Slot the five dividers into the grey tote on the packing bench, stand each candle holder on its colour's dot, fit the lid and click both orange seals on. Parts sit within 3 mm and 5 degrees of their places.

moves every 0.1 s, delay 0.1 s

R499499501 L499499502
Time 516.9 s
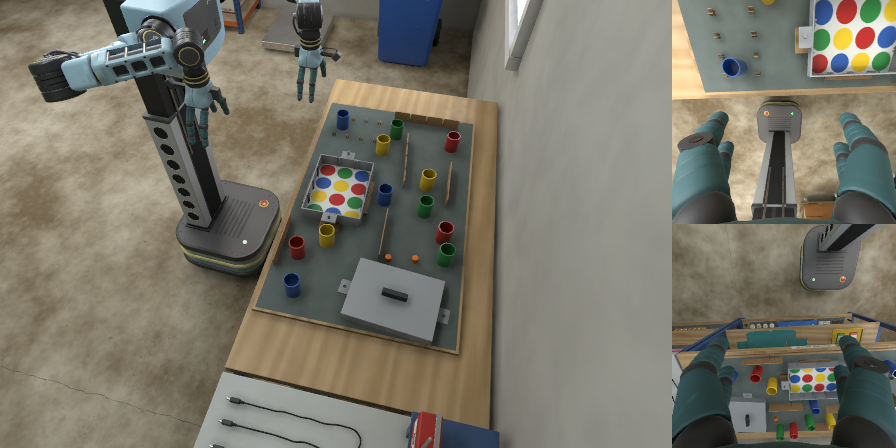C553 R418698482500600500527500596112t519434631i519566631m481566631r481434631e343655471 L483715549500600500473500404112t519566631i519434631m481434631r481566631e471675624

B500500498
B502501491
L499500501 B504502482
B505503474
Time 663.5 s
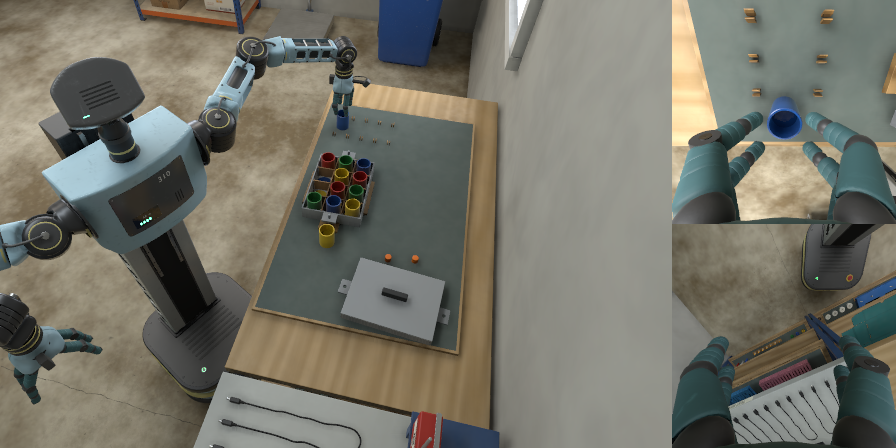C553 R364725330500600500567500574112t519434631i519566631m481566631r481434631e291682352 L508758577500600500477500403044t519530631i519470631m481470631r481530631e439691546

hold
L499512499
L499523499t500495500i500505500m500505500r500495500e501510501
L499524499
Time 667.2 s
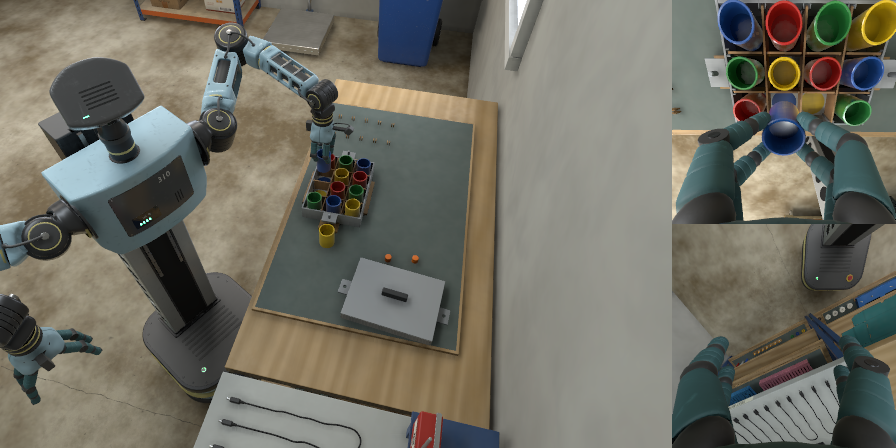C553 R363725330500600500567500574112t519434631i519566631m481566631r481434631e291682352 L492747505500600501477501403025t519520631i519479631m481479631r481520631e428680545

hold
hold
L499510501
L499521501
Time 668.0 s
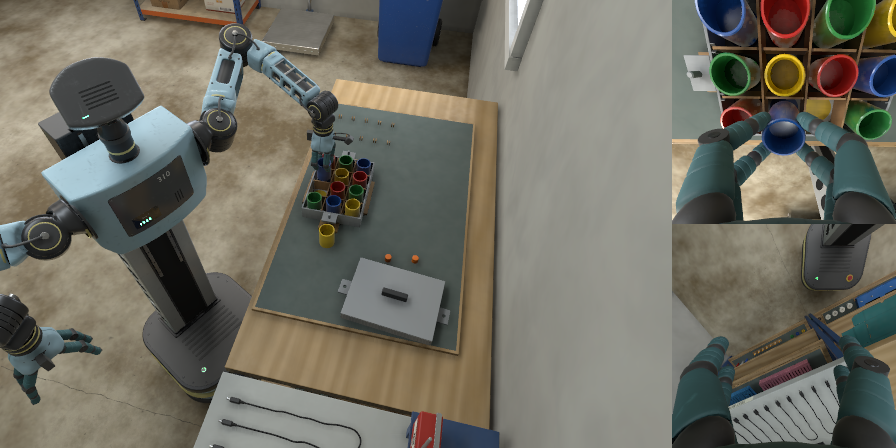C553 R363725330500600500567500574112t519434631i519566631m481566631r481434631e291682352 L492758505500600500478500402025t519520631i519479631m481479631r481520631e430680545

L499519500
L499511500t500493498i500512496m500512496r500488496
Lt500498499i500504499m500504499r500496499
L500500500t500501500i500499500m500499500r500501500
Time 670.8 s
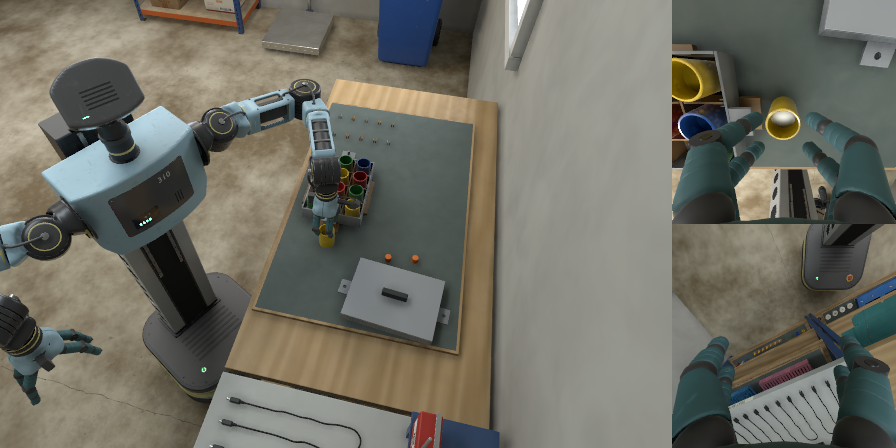C553 R363725330500600500567500574112t519434631i519566631m481566631r481434631e291682352 L495758445500600500477500403043t519530631i519470631m481470631r481529631e478707520

hold
hold
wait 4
L499511502
L499522502t500495500i500505500m500505500r500495500
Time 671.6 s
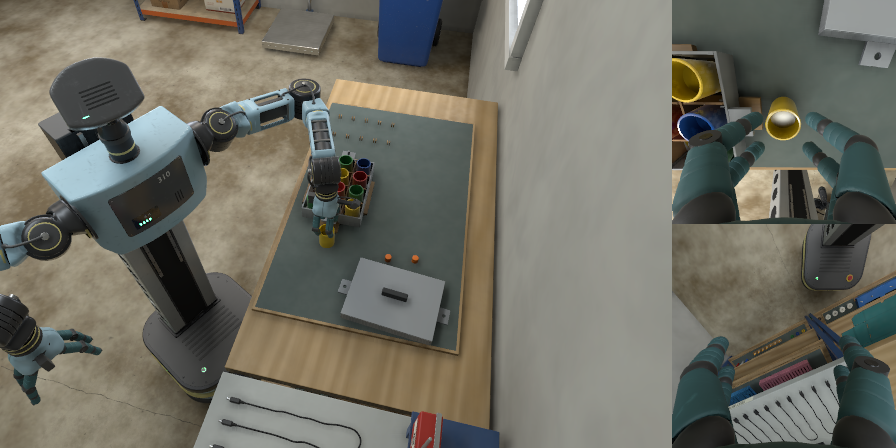C553 R364726330500600500567500574112t519434631i519566631m481566631r481434631e291682352 L495759445500600500477500403043t519530631i519470631m481470631r481529631e478707520

L499523502
L499515502i500505500
Lt500495500i500505500m500505500r500495500
Lt500495500i500505500m500505500r500496500
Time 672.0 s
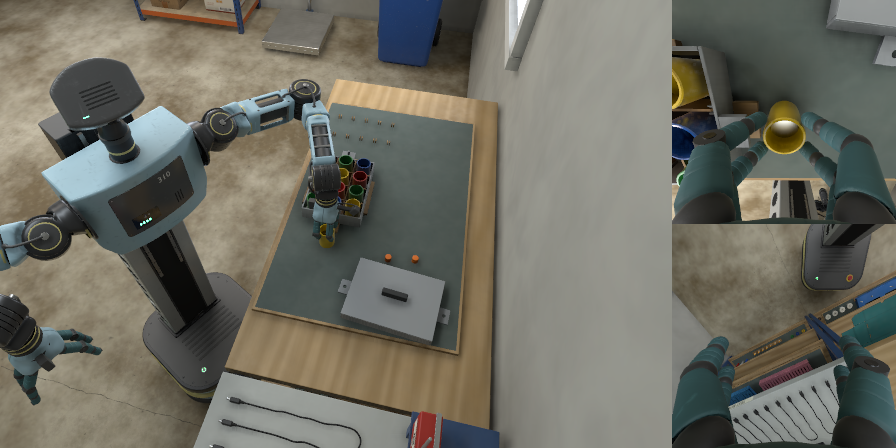C553 R364726330500600500567500574112t519434631i519566631m481566631r481434631e291682352 L495766446500600500477500403033t519524631i519476631m481475631r481525631e478707520

Li500505500r500496500
Lt500501500i500501500m500501500r500501500
Lt500496499i500506498m500506499r500494499
Lt500492497i500513496m500512496r500488496
Lt500488496i500517494m500516494r500483494
L499498500t500491498i500514496m500513496r500486496
L499490500t499494498i500511496m500510497r500490497
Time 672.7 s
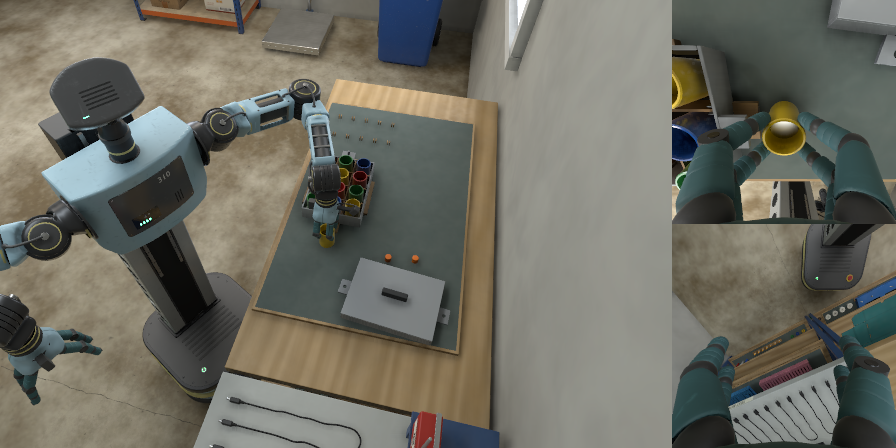C553 R364726330500600500567500574112t519434631i519566631m481566631r481434631e291682352 L495766446500600500477500403027t519521630i519479631m481479631r481522631e478707521

L499480501
L499465505i500511497
L498454511
L496455524t500492498i500512496m500512496r500488496
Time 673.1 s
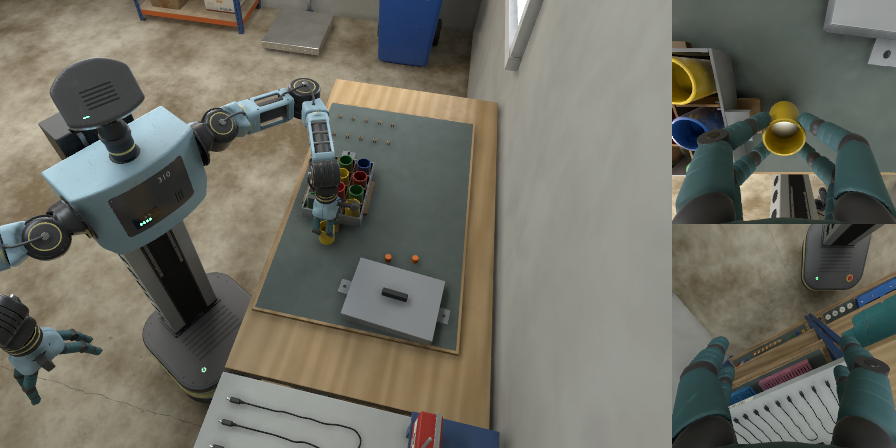C553 R364726330500600500567500574112t519434631i519566631m481566631r481434631e291682352 L495758447500600500477500403027t519522630i519479631m481479631r481522631e477705522

L493462539t500491498i500514496m500513496r500486496
L491475551t500490497i500516495m500515495r500485495e460469538
L490484557
L490493559r500485495
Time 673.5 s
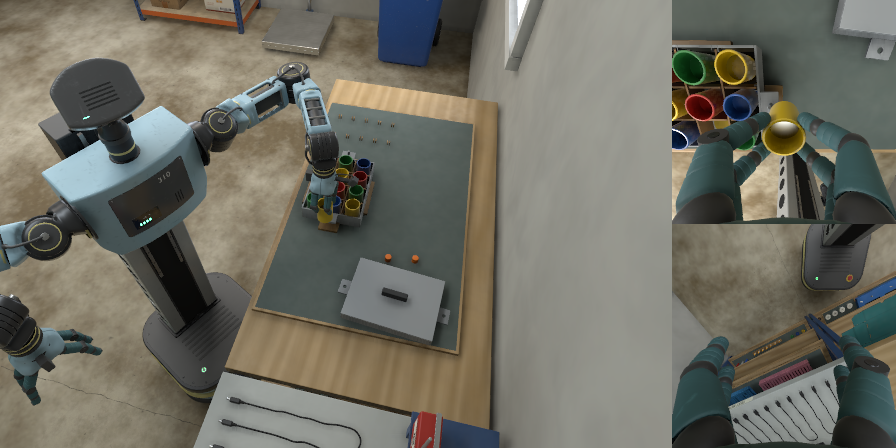C553 R364726330500600500567500574112t519434631i519566631m481566631r481434631e291682352 L493746457500600500477500403027t519521630i519479631m481479631r481521631e469697530

L491497560
L491500558
L491502554
L492504543
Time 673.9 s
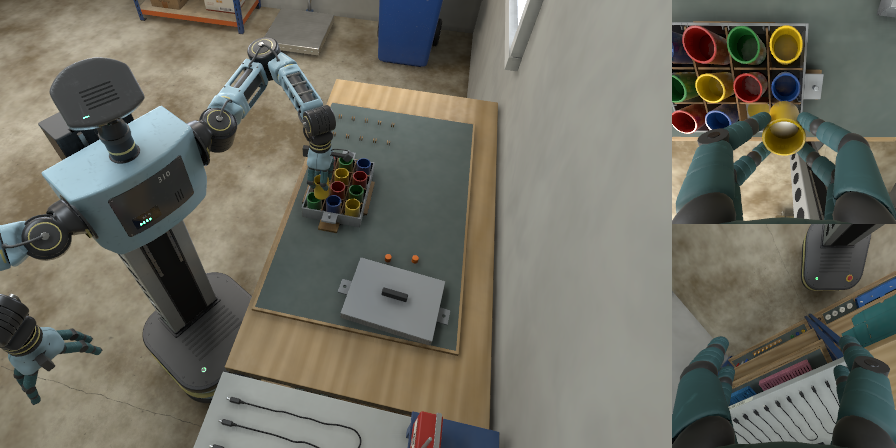C553 R364726330500600500567500574112t519434631i519566631m481566631r481434631e291682352 L490745478500600499477499403026t519521630i519479631m481479631r481521631e448687542

L495505530
L497503516
L499502507
hold
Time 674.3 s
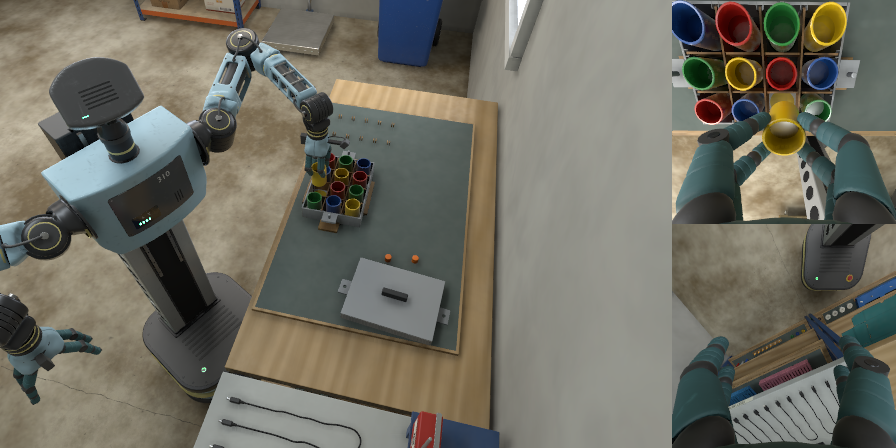C553 R363725330500600500567500574112t519434631i519566631m481566631r481434631e291682352 L488746490500600499477499403026t519521630i519479631m481479631r481521631e435684545

L500500501501499500500
hold
L499499500
L499499500
